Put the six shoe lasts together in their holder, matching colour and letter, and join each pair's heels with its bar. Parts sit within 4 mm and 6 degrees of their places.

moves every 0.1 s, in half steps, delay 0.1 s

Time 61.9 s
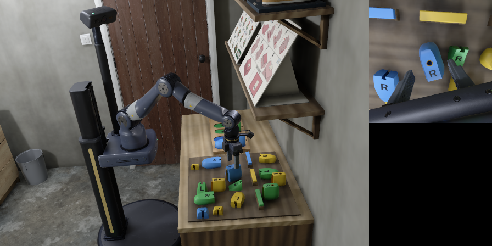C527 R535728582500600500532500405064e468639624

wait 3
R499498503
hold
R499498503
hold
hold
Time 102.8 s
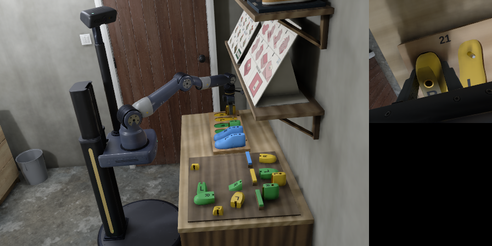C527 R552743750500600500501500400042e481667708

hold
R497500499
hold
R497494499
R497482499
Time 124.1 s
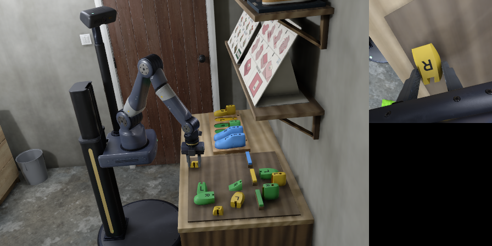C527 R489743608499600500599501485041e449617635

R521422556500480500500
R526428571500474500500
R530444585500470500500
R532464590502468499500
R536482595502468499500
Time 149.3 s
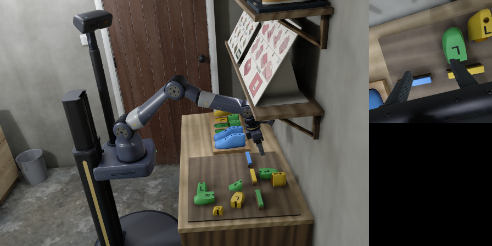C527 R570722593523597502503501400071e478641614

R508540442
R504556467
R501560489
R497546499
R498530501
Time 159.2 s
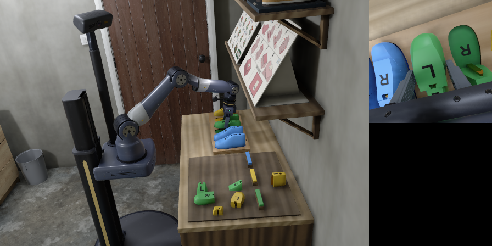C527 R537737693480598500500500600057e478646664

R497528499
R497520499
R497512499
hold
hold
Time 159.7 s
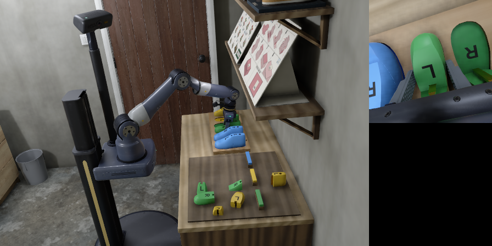C527 R537743693480598500500500600057e479648664

R499500496500500500510
hold
hold
R497498499
R497490499
R497476499
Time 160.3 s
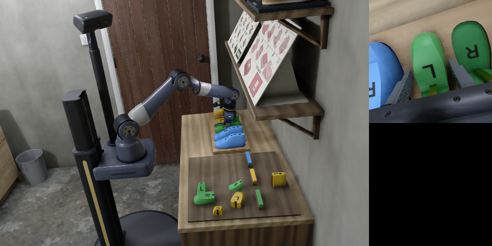C527 R537743693480598500500500600067e479648664

R497454499
R499434498
R496434487500504500500
R489448468499512498500
R482470445499520498495
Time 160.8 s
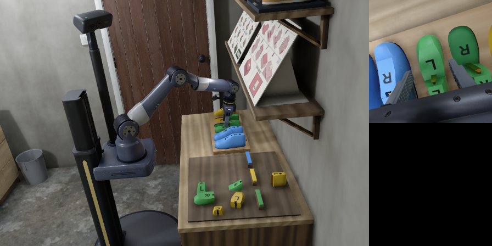C527 R537730691480598500502500600067e475640661

R474486422501528496500
R469496407501534496500
R467496401499536496500
R466498399499536496500
R466498398498536494500
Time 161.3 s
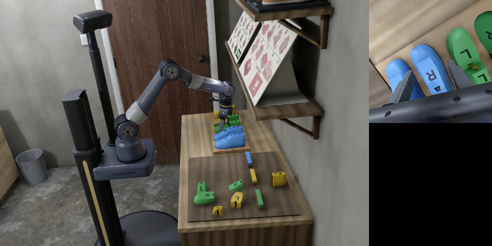C527 R530727672484599505528500596062e468628650

R466498398497536497500
R466498399497536497500
R466498399497536497500
R466498399497538497500
R468498397497538497500
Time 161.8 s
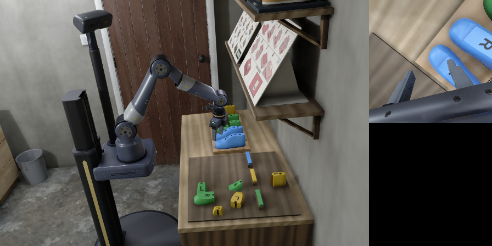C527 R521727644490599508559500581062e459619636

R468498399495536497500
R466498399495536497500
R466500399495536497500
R466500398495536497500
R468498399495536497500
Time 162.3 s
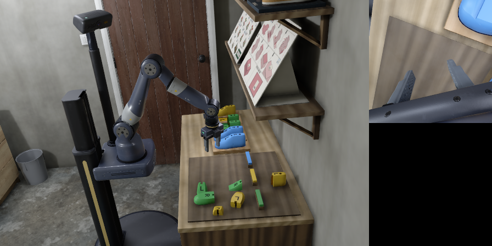C527 R513727616495600507583500555062e452615625

R466498399495536497500
R466500398493536498500
R466504399494536500500
R466508398496536499500
R470522403496534499500
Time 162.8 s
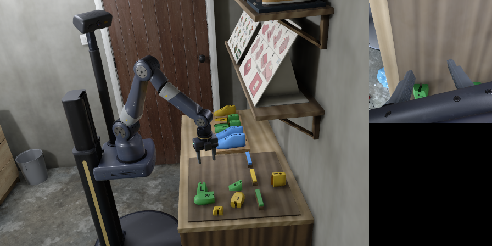C527 R503728586499600503598500520062e446614612

R470540411494532500500
R477544430496526499500
R484536453496518501500
R492522475498510501500
R497508492
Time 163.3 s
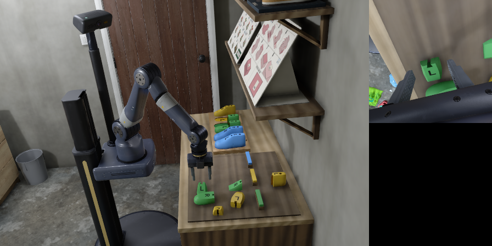C527 R497737567500600500600500497062e449619603

hold
hold
hold
hold
R499500504
hold
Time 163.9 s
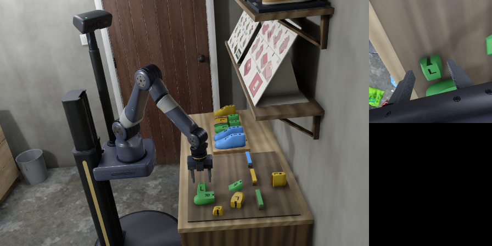C527 R496738566500600500600500496062e449619602

hold
hold
R498524501
R496546499
R496548499
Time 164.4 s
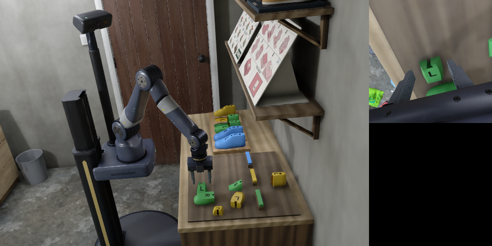C527 R496743567500600500600500496062e452621600

R498536501
R500520500
R500508500
hold
hold
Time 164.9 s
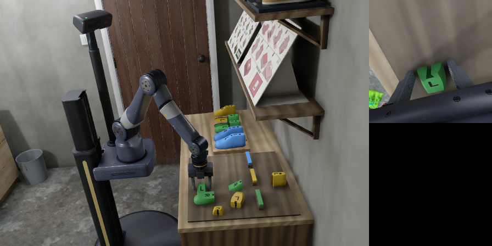C527 R496749567500600500600500496062e454624598

R498498501500500500460
R498498501500500500460
R498498501500500500460
R498500501500500500460
R500500500500500500490
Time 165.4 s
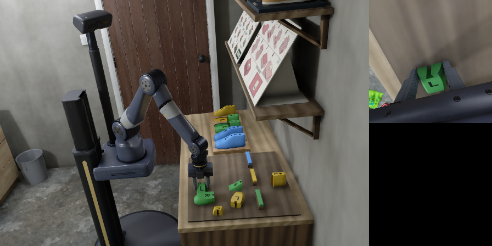C527 R496748567500600500600500496046e454624598

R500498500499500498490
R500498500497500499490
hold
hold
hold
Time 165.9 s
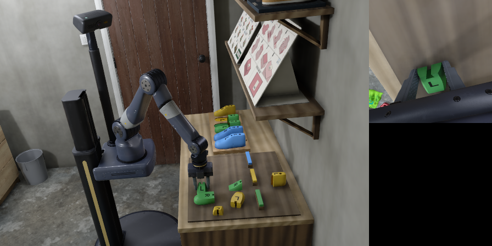C527 R496748566500600499600500496046e454624598

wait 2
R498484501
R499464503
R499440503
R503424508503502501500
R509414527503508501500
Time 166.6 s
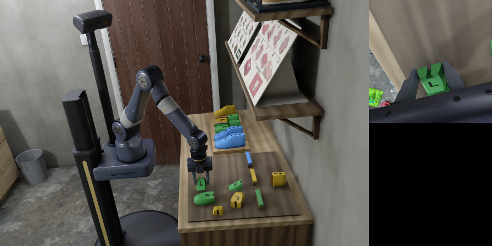C527 R496737567500600500600500495046e448618603

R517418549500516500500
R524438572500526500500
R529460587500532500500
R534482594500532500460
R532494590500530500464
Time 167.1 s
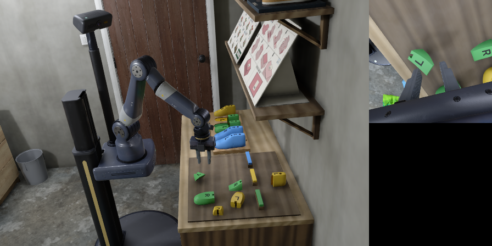C527 R503722587500600499596500472032e444612616

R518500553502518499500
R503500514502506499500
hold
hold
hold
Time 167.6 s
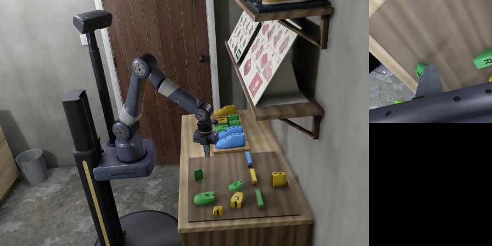C527 R506722594500600500593500464000e444612619

R497498499498496501540
R495498497494492502540
R490500495489488504540
R485500492483482506540
R484498491479478505540
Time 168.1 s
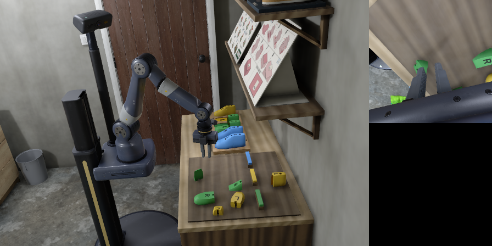C527 R504722593497600491596500473028e444611620

R484496491478476503534
R484498491478474503500
R484498491478474503500
R485498488477474501500
R486496490477474501500
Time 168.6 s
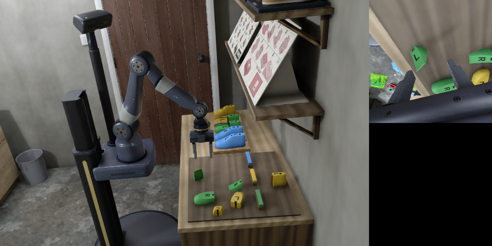C527 R500722590499595470600500496062e441609624

R486496490477476499500
R486496490478476497500
R486498490478476497500
R487498492478476497500
R489496491477476495500
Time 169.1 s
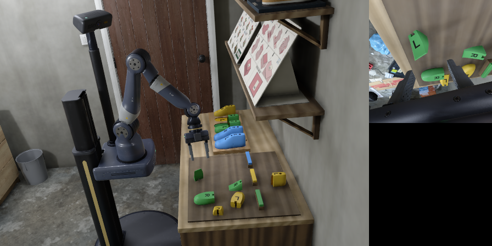C527 R497721587509588453599500517062e437608627

R489496491477474495500
R489502491479474494500
R489510491478476492500
R489526493480478492500
R491538497485480492500
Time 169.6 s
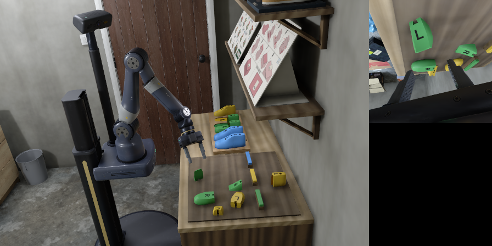C527 R494724585527574439591500541062e436607628

R493534498490486495500
R497524497492492496500
R499512498
hold
hold
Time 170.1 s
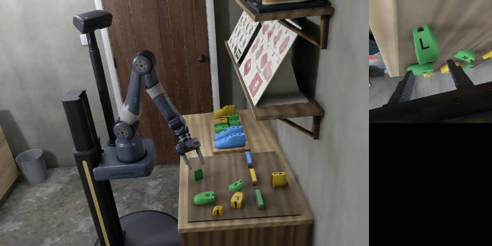C527 R493729585534569437588500548062e443610627

hold
hold
hold
R499500498
R499500496
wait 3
R500514500499498498500
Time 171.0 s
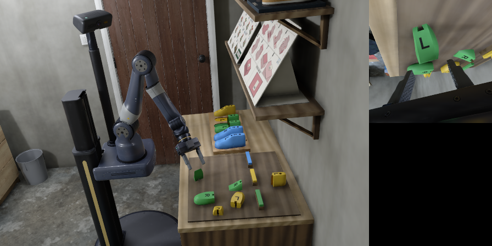C527 R493729584534569437588500548062e443610627

R502532499
R500550500
R500558500
R498548501
R498530501
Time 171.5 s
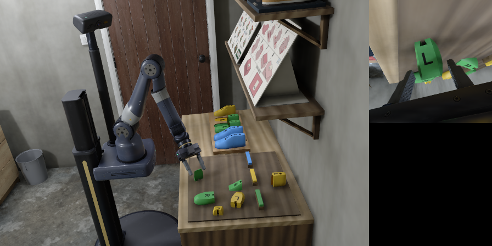C527 R493739584535569437587500548062e455616625

R497516499
R499506498498500501500
hold
hold
hold
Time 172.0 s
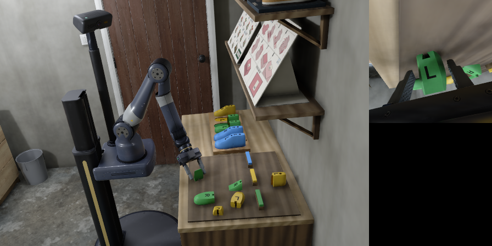C527 R493744584535568436587500548062e460620624

R498500501500500500460
R498500501500500500460
R500500500500500500460
R499500498502500499460
R499498498502500499490
R499500498500500500490
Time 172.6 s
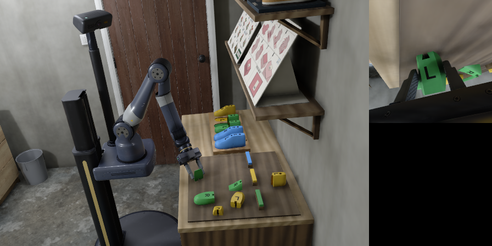C527 R493744584535569436587500548047e460620624

R500500500500500500490
hold
hold
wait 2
R498488501503500501500
R498478501505500503500
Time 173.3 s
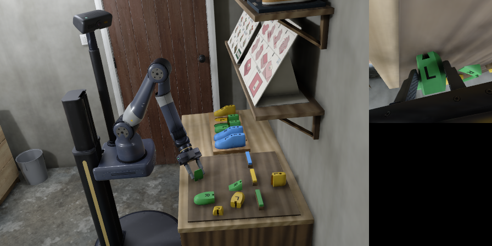C527 R493744584535569437587500548047e459619624

R497478499513500506500
R499486498521500512500
R500494500527500516500
R500502500528500516500
R500504500528500514500
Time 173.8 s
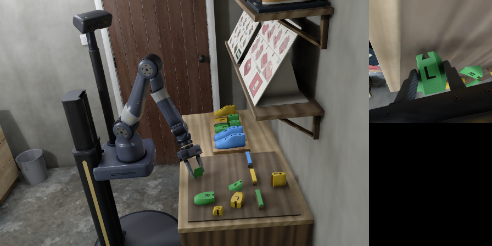C527 R493740584528580447588501548047e449614622

R500502500525500513500
R500500500525500513500
R498502501526500515500
R498504501528500516500
R499502503531498517500
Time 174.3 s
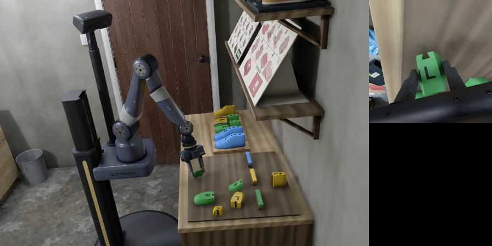C527 R493741584517594469588500548047e445612618

R499502503533498516500
R497502505531500517500
R497500505531500517500
R497500503531500517500
R498500501531500517500
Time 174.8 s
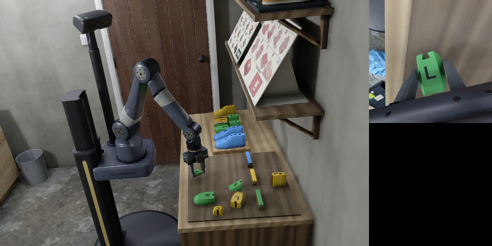C527 R493741585502600498588499548047e448615611

R499498503531500517500
R499498503531500517500
R497498503531500517500
R497496503531500517500
R498496501528500516500
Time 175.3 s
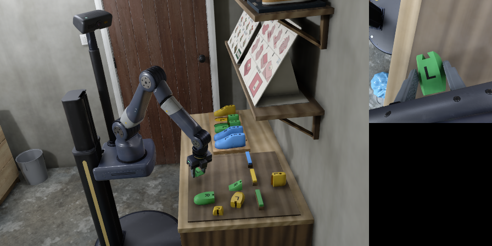C527 R493741586485594530588499548047e456625599

R498500501523500511500
R498506501515502508500
R499508503508502506500
R499506503
hold
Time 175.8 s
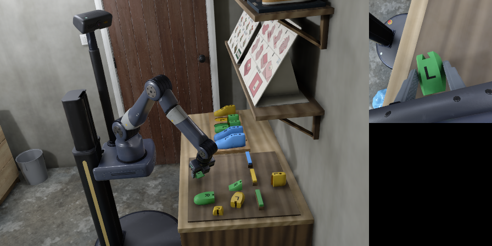C527 R493742586477586545588499547047e459630594

hold
R497504499
R497508499
R500514500
R500520500
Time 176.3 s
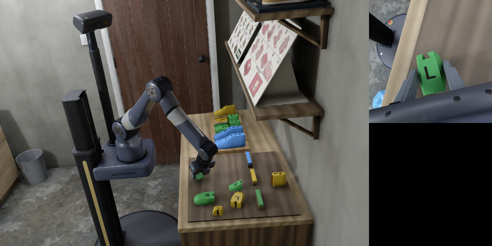C527 R492744586477586545588499547047e460631594

R498518501
R498510501
hold
R500500500
hold
hold
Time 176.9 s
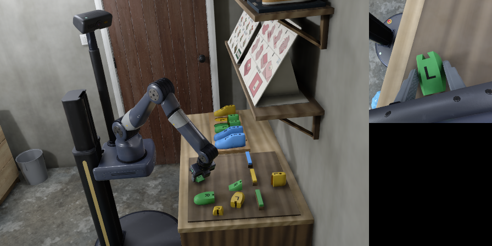C527 R493747586477586545588499547047e461633593

hold
hold
hold
R499498503
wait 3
R498500501500500500516
hold
hold
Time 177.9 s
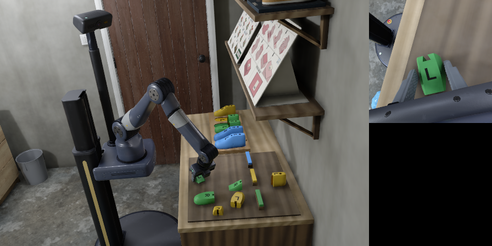C527 R493747586477586545588499547059e461633593

hold
R498492501
R498478501
R498462501495500497500
R498446501487500494500
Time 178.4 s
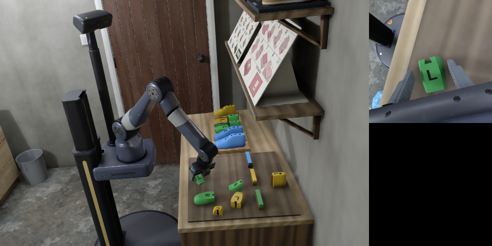C527 R493743586478587543588499547063e459630595

R499448503482500489500
R499466503477500487500
R498486501472500484497
R498496501470500485500
R498500501470500485500
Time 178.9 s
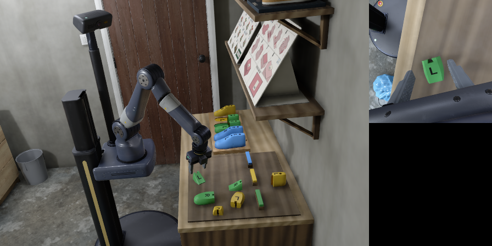C527 R492735586489597522588499547060e450618606

R499500503469500483500
R499500503469502483500
R498498501469502483500
R498498501470500485500
R498498501470500485500
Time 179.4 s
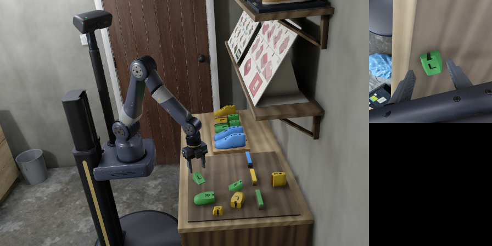C527 R492735587503600496588500547060e444612613

R499498503470500485500
R499498503472500486500
R500500500479500488500
R500504500487500492500
R500504500492500496500
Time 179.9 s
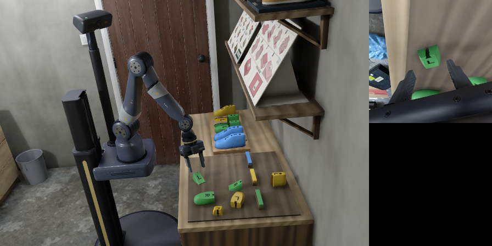C527 R492735587515595472588500547060e440609620

hold
hold
hold
hold
R498512501499502498500
R498528501
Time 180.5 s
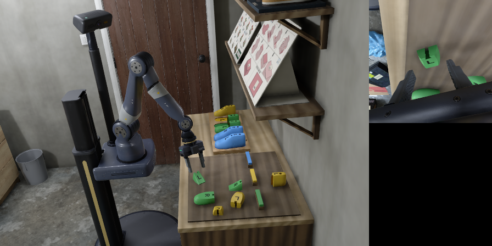C527 R492736587516594470589500546060e441610621

R498542501
R500546500
R500538500
R498526501
R498514501
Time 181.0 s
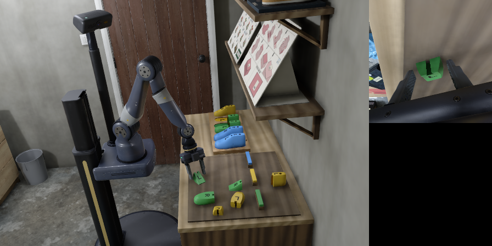C527 R492746587516594469589500546060e449614618

hold
hold
R497500499500500500460
R497500499500500500460
R500500500500500500460
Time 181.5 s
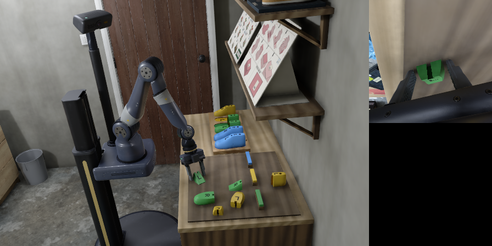C527 R492748587516594469589500546054e451616617

R500498500500500500460
R500498500500500500490
R498500501500500500490
R498500501500500500490
hold
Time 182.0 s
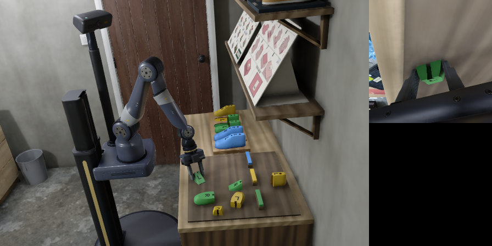C527 R492748587516594469589500546044e451616617

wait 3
R500484500
R501464504500502500500
R508438518500512500500
R515422533500520500500
R522416546500528500500
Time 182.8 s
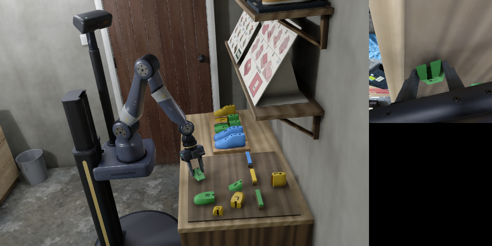C527 R493738590514594468591500540044e442610623

R525422555500532500500
R529440560500536500500
R530464564500538500500
R528484564500538500500
R527496563500536500500
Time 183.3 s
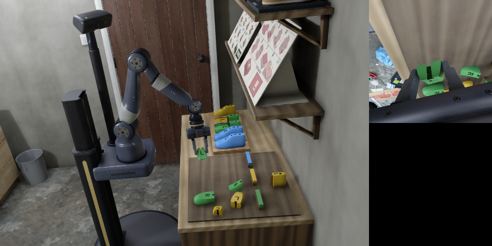C527 R501722606504594465600500509044e440608632

R527500563500536500500
R530500564502536499500
R528500564502536499500
R528500564500538500500
R528500564500538500500
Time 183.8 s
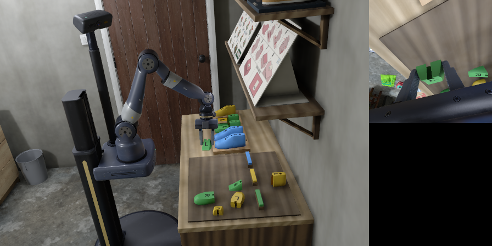C527 R508722622493594466598500478044e448612637

R528500564500538500500
R527500563500536500500
R528500564502536499500
R528500564502536499500
R528500564500536500500
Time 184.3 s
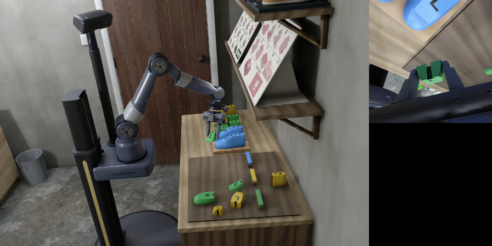C527 R516722640481594471584500446044e459619644

R528500564500536500500
R529500566500538500500
R528500564500538500500
R528500564502536499500
R529498566501536497500
